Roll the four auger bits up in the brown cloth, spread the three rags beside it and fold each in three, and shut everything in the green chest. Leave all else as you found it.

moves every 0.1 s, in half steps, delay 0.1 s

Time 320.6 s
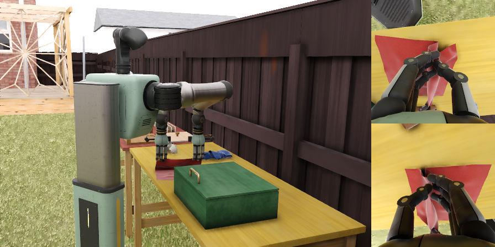C511 R524645735499600505516505401000t500490645i523498645m500506649r477499645e554541670 L473644729499600505484495599000t500508645i523504645m500492648r477503645e420532756

R505498457504500501500 L505498457
R505500457 L505498457504500501500
R505504457502498501500 L505504457
R505510457502498501500 L506510459504502501500
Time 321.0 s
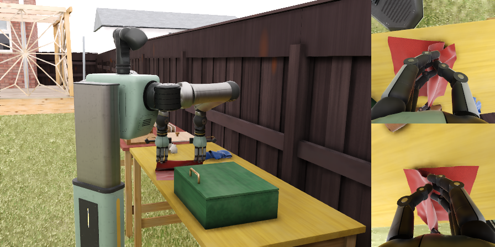C511 R525645726499600507516508402000t500490645i523498645m500506649r477499645e560541662 L474644720498600508483492598000t500508645i523504645m500492648r477503645e428533752

R507514455504500501500 L506516459
R505516457 L506518459504500499500
R504518460502500499500 L504518460
R504518462504500499500 L502518460504500501500
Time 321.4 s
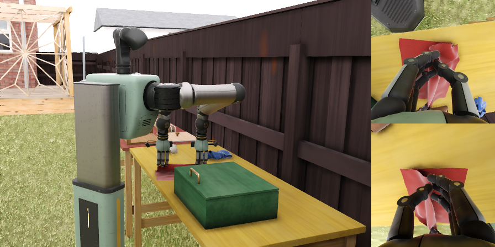C511 R527649717498599510517510402000t500490645i523498645m500506649r477499645e565543654 L476648711498599510484490598000t500508645i523504645m500492648r477503645e436537748

R505518464504500501500 L505518464
R505516465 L505516465504500501500
R502510477502500499500 L501510479e524506481
R498502492502500499500 L498502492
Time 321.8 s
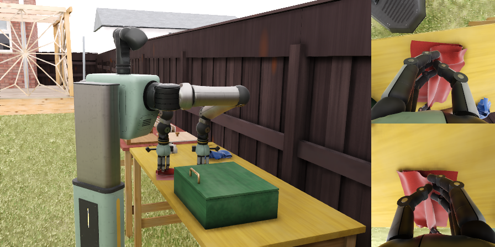C511 R529653709498599512517512402000t500490645i523498645m500506649r477499645e568545648 L477652703497599513484487598000t500508645i523504645m500492648r477503645e443540743

hold
hold
hold
hold
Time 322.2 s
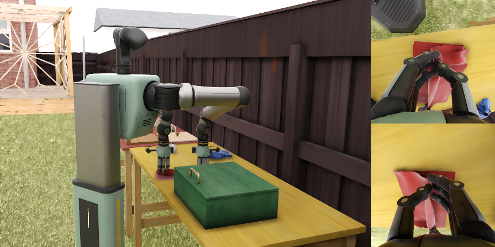C511 R528653709498599513517513402000t500490645i523498645m500506649r477499645e568545648 L477652703498599513484487598000t500508645i523504645m500492648r477503645e443540743

L498498499
L496498501
hold
hold
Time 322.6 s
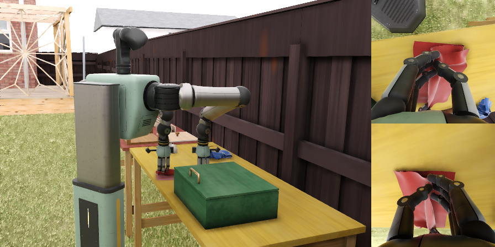C511 R529653709498599513517513402000t500490645i523498645m500506649r477499645e568545648 L477652703498599513484486598000t500508645i523504645m500492648r477503645e443539743

hold
L498500499
hold
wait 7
R497504488502500499500 L499504490
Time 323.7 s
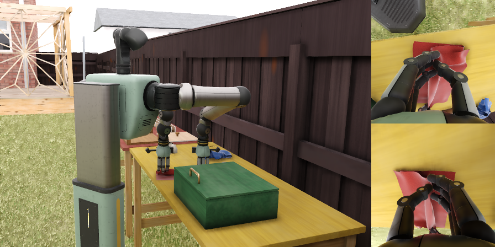C511 R528653709498599513517513402000t500490645i523498645m500506649r477499645e568545648 L477652703498599513484486598000t500508645i523504645m500492648r477503645e443540743

R498510476504502499500e509502481 L503510479502500499500
R501512471504502501500 L503514472504500499500
R503512470504500501500 L501514473504500501500
R503514472 L500514477504500501500
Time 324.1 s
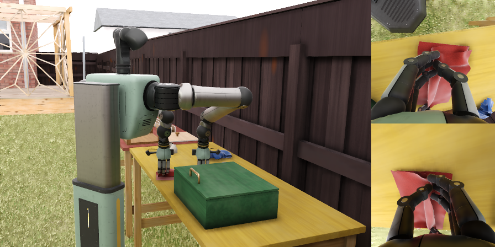C511 R529655704497599516516516403000t500490645i523498645m500506649r477499645e570546642 L478655698497599515484485597000t500508645i523504645m500492648r477503645e448543739

R500512477502500501500 L502512483
R499508488 L499508490
R497502497502500499500
hold
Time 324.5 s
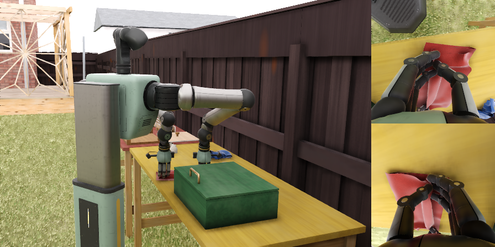C511 R529657701497598517516518403000t500490645i523498645m500506649r477499645e571548639 L478657696497599516484483597000t500508645i523504645m500492649r477503645e450545737

hold
L498498499
R499498498
hold
hold
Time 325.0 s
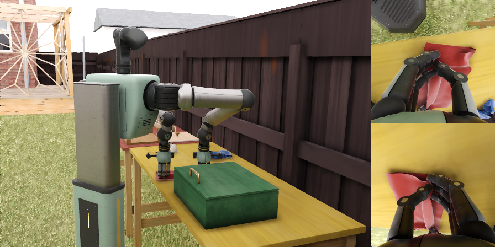C511 R529657701497598517516518403000t500490645i523498645m500506649r477499645e571548639 L478657696497599516484483597000t500508645i523504645m500492649r477503645e450544737

hold
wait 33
R498484499 L498486499
R498472499 L498472499
R495468495 L495468497
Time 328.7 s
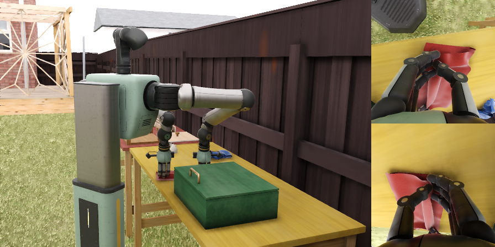C511 R530655701497598518516518403000t500490645i523498645m500506649r477499645e571546638 L478655696497599516484484597000t500508645i523504645m500492649r477503645e450543737

R495472487 L493472496
R494478483 L493480496
R493490481 L494490493
R494506483 L495506495
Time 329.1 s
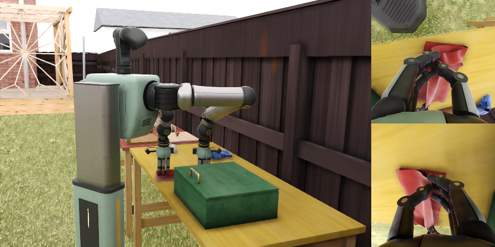C511 R529650698497598518516518403000t500490645i523498645m500506649r477499645e572544635 L477650695497599516484484597000t500508645i523504645m500492649r477503645e450540737

R496518486 L493518496
R496522491 L493524498
R497522495 L498522499
R498518499 L498518499
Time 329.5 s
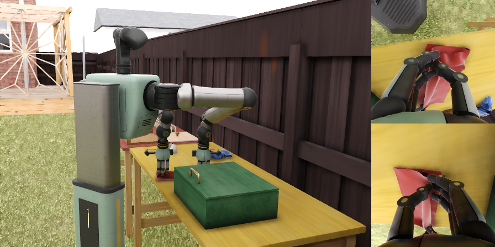C511 R528654696497598517516518403000t500490645i523498645m500506649r477499645e572547634 L477654694497599516484483597000t500508645i523504645m500492649r477503645e450544737

R498514499 L496514499
R498506499
L498502501
hold
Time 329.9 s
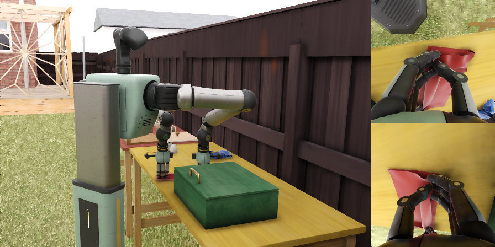C511 R528657696497598517516518403000t500490645i523498645m500506649r477499645e572548635 L477656694497599516484484597000t500508645i523504645m500492649r477503645e450545737

L498498499
hold
hold
R496498501
hold
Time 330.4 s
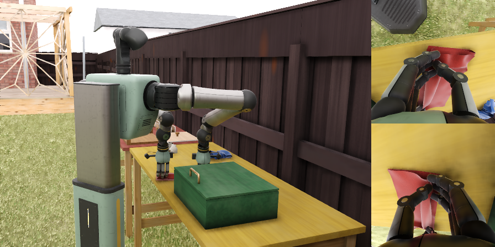C511 R528657696497598517516518403000t500490645i523498645m500506649r477499645e572548635 L477656694497599516484483597000t500508645i523504645m500492649r477503645e450545737

R496498501
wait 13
R498498499i500501500m500490496 L498500499t500493496i500499500m500509496
R499498496t500502497i500507501m500498497r500507501 L499500496t500499498i500492501m500502497r500493501
R500498492t500492499i500518502m500509498r500516502 L500498492t500510499i500482502m500492498r500486501
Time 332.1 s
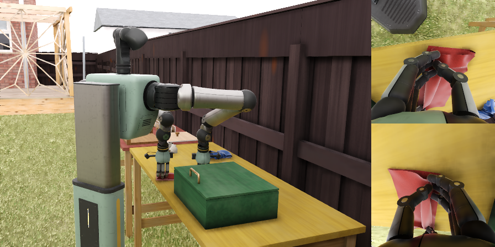C511 R528657696497598517516518403000t500490645i523499645m500506649r477500645e572548635 L477657694497599516484484597000t500508645i523503645m500491648r477502645e451545736

R499498490t500486500i500523502m500515498r500517501 L499498490t500516500i500479501m500487498r500475501
R499498488t500485501m500515499r500516501 L499498488t500517501i500483501m500486499
R499498488t500490501i500511501m500511500r500512501 L499498488t500511501i500486501m500490500
R499498488t500495500i500505500r500508500 L499500488
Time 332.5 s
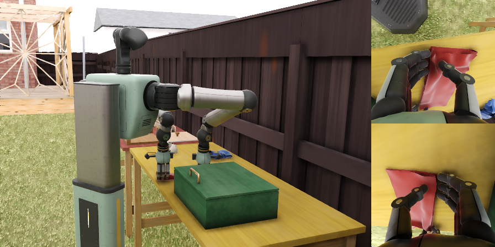C511 R529657693497598517516518403026t500477645i523521647m500521647r477519647e573548633 L477656692497599516484483597027t500523645i523482646m500478646r477480646e452546735

R499498488 L501500487t500502500
R500496485r500502500e502490493 L500496485
R500494485e500492492 L500494484i500499500e513494488
R499490488 L498490486e511488487
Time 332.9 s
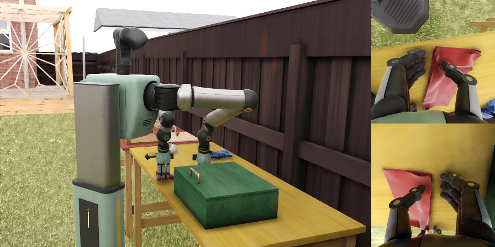C511 R529657691497598517516518403030t500475645i523523647m500523647r477523647e573547630 L478656689497599516484484597030t500525645i523477647m500477646r477478646e454546733

R499484488 L499486490502500499500e507490494
R499476490 L500478492
R498468494 L498470494
R498460499 L498460499
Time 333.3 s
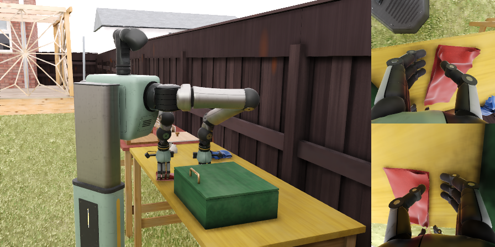C511 R529652689497598518516518403030t500475645i523523647m500523647r477523647e574545627 L478652687497599517484483597030t500525645i523477647m500477646r477477646e455543732

R497456503 L497456503e496454501
R494450508 L496450507e494436502
R495448512 L495448512e487442507
R496448516 L495448514e482452511
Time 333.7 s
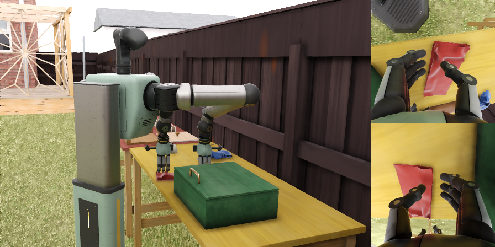C511 R529642690497598518516518403030t500475645i523523647m500523647r477523647e574539627 L478641689498599517484483597030t500525645i523477647m500477646r477477646e453531732

R494454516 L495456514e483454506
R494470510 L496472509e488466503
hold
hold
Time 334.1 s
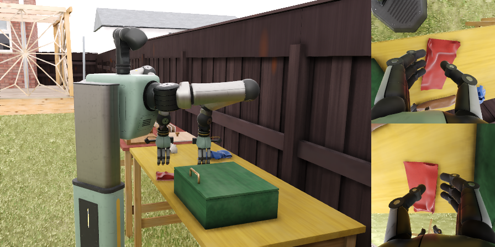C511 R528636692497598517516518403030t500475645i523523647m500523647r477523647e573536628 L477635691497599517484483597030t500525645i523477647m500477646r477477646e451525733

hold
hold
hold
hold
L494500500
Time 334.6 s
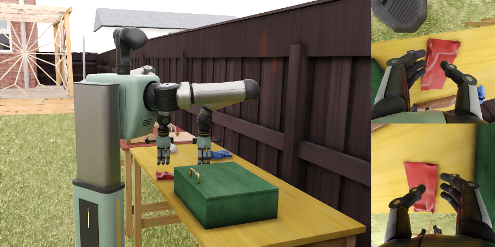C511 R529636692497598517516518403030t500475645i523523647m500523647r477523647e573536628 L477635691497599517484483597030t500525645i523477647m500477646r477477646e451525733

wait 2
L498498501
hold
R497496503498508501500t500498500i500503500m500503500r500502500 L497496503498502501500t500503500i500496500m500497500r500496500
R494492510499522502500 L494494508498506501500t500505500i500495500m500495500r500495500
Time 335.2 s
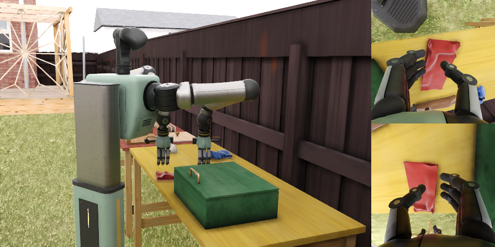C511 R529636692497598517515517403030t500475645i523523647m500523647r477523647e573536628 L477635691497599517484483597031t500525645i523477647m500477646r477477646e450525734

R493490514497534505500t500498500m500502500r500502500 L493492512498510501500
R492488517498538507500 L492492517498510501500
R490488517498536507500 L492492517498510501500
R491488519497534505500 L491492519498510501500
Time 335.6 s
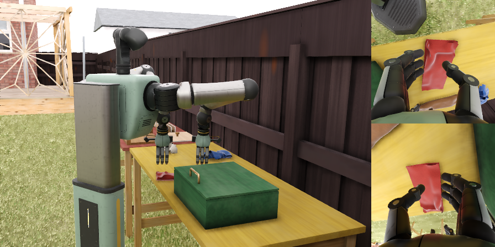C511 R528634696497599516491516402034t500473645i523525647m500525647r477525647e573536632 L476634694498599515491484598040t500529645i523472647m500472646r477473646e447523737

R493488520497536505500 L491490519499510502500
R491488521497538505500e493490527 L491490521499510502500
R492488523497536505500 L491492519498510501500
R490488525497536505500 L489492521498510501500
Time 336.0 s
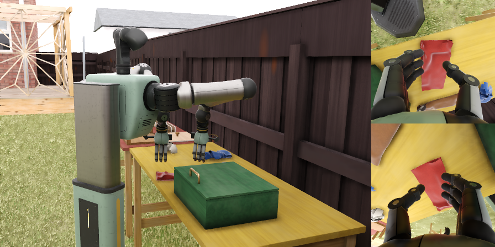C511 R526632700498599514464513408034t500473645i523526647m500525647r477525647e571534638 L475632698497599514499486599040t500529645i523472647m500472646r477473646e442521740

R488488524497536505500 L488490524498510501500
R490488523499536504500 L488490526498510501500
R490488525499536504500 L488490526498510501500
R491488527497536503500 L488490526498510501500
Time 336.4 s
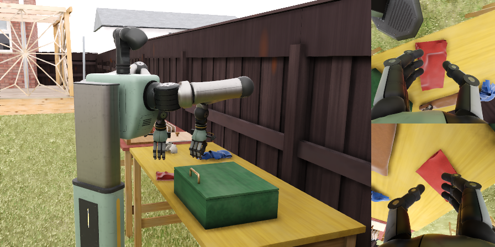C511 R525630706498599513439509421034t500473645i523526647m500525647r477525647e569534643 L473631704498599513506487599040t500529645i523472647m500472646r477473646e436519744

R489488528497536503500 L488490526496510501500
R487490530497536505500 L487490528497510503500
R487490530499536504500e487494528 L487490528499510502500
R489490530499536502500 L489490528498510501500
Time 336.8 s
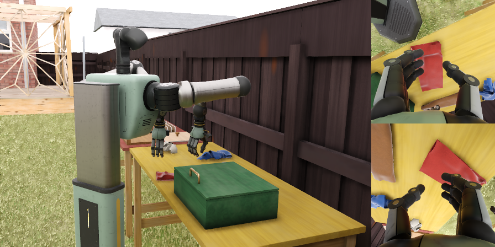C511 R523628712498599512420505440034t500473645i523526647m500525647r477525647e566533650 L471629710498599511514489598040t500529645i523472647m500472646r477473646e430517748

R489488528497536503500 L489490528498510501500
R489490530497536505500e481492532 L487490530498510501500
R488490532499536504500e481484530 L487490530498510501500
R488490532499536502500e478484533 L487490530498510501500e468486511
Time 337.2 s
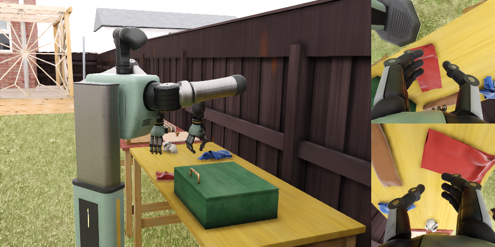C511 R521626719498599510407502464034t500473645i523526647m500525647r477525647e563531656 L469627717498599510522491597040t500529645i523472647m500472646r477473646e422515751

R488492532499536502500e476492535 L487490530498510501500
R490492532499536502500e478496533 L487490530498510501500
R489492530499536502500e475488531 L487490530498510501500
R490492532499536502500e473484532 L489490530498512501500
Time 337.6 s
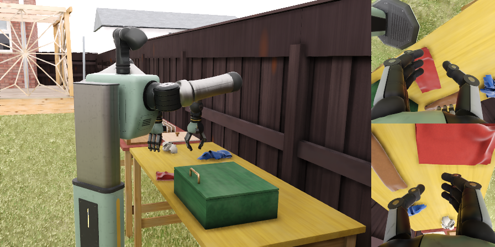C511 R519624726499600509400500491034t500473645i523526647m500525647r477525647e558528663 L466625723498600508529492595040t500529645i523472647m500472646r477473646e415513753

R488492532499538502500e475494531 L487490530498512501500
R487494530499538502500 L487490530498510501500
R489496530499536502500e477504529 L487492530498510501500
R490494532499534502500e471492530 L489492530500510500500
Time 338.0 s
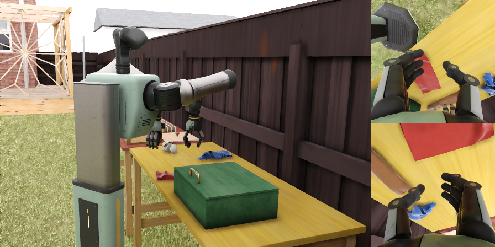C511 R517623733499600508402498519034t500473645i523526647m500525647r477525647e553528669 L464623731499600507537494593040t500529645i523472647m500472646r477473646e408512754

R490494532499536502500e470488528 L489492530500510500500
R489494530499536502500 L489492530498510501500
R489496530499536502500 L487492528498510501500
R489496530499536502500 L489492528498510501500
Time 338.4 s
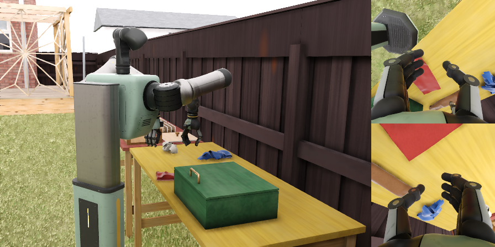C511 R515622740499600506411497545034t500473645i523526647m500525647r477525647e547527675 L462622738499600506544495589040t500529645i523472647m500472646r477473646e402511755

R491498527499538502500e470506528 L491492527498510501500
R491498527498538501500e466494528 L491492527498510501500
R493496527498536501500e466498528 L488494526498510501500
R491498527499536502500e469504525 L490494525498510499500
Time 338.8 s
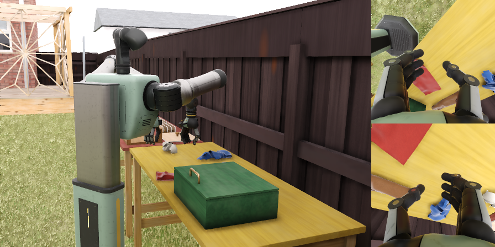C511 R513622747500600504427497568034t500473645i523526647m500525647r477525647e541527680 L460620744499600504551497586040t500529645i523472647m500472646r477473646e397510756

R490500525501536502500e471512524 L492494525499510498500
R492500525500536500500e469512525 L490494525500510500500
R493500522498536501500e465502524 L492494523498510501500
R493498522498536501500e464498522 L492494523498510501500
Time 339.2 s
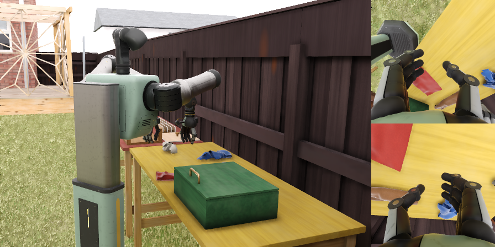C511 R511623753500600503448497586034t500473645i523526647m500525647r477525647e534527685 L458619750500600503558498582040t500529645i523472647m500472646r477473646e393510756

R493498520500536500500 L491494521498510501500
R493500520498536501500 L492494519498510501500
R492502519498536501500e466508519 L494496518498510501500
R494502518500538500500e464504520 L494496518500512500500
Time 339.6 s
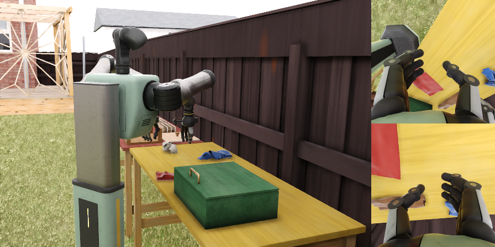C511 R510623759500600501473499596034t500473645i523526647m500525647r477525647e528529689 L456618755499600501564499577040t500529645i523472647m500472646r477473646e391510756

R496502518500538500500e466510519 L494496516500512500500e489512505
R494502516500536500500 L493496514498510501500e488524509
R493502514498536501500 L495498514498510499500
R495502512498536501500e467510515 L495498514499510498500
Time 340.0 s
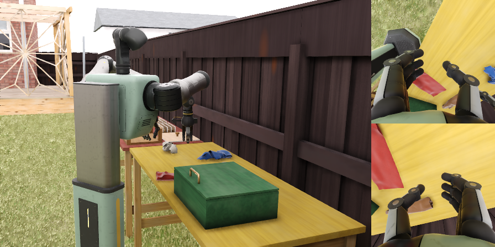C511 R508624763500600500501500600034t500473645i523526647m500525647r477525647e521531693 L455618759500600500570500571040t500529645i523472647m500472646r477473646e387513757

R498502507500528500500e474504511 L496498507500508500500
hold
R501500496500504500500
hold
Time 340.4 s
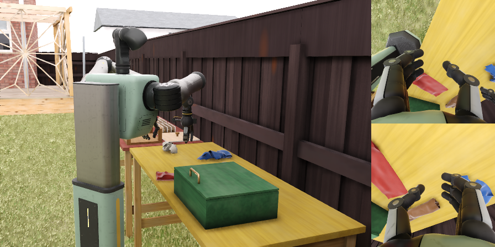C511 R508624765500600500517500598034t500473645i523526647m500525647r477525647e518531694 L454618761500600500573500568040t500529645i523472647m500472646r477473646e387513757

hold
hold
L501498498
R502498493 L503498495
L505496495
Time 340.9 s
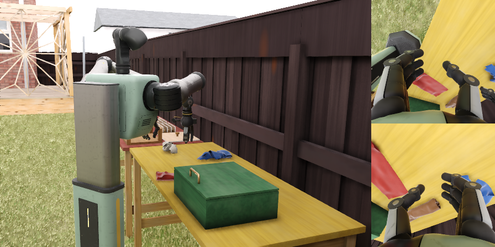C511 R508625765500600499518501598034t500473645i523526647m500525647r477525647e519531694 L454618761500600500573500568040t500529645i523472647m500472646r477473646e387513757

hold
L501498498
hold
hold
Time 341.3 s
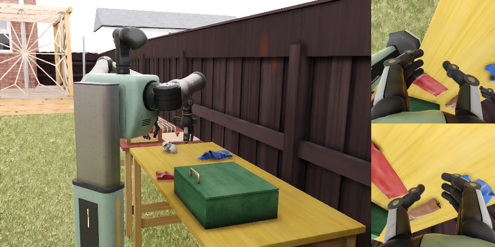C511 R508624765500600499518501598034t500473645i523526647m500525647r477525647e519531694 L454618761500600500573500568040t500529645i523472647m500472646r477473646e387513757

R501498496 B502504497
B505510492
B508517487
B511524482
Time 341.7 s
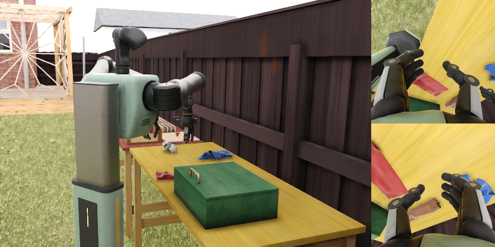C511 R509624765500600500519500598034t500473645i523526647m500525647r477525647e518531695 L455618763500600500574500567040t500529645i523472647m500472646r477473646e388513762

B514531476
B518538471
B521543467
B524548463
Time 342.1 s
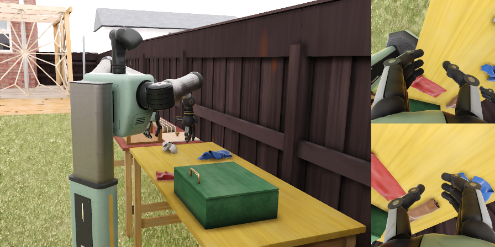C511 R510624772500600500527500596034t500473645i523526647m500525647r477525647e514531703 L457618774500600500579500561040t500529645i523472647m500472646r477473646e390513780

B525551460
B528557456
B529560454
B530561453
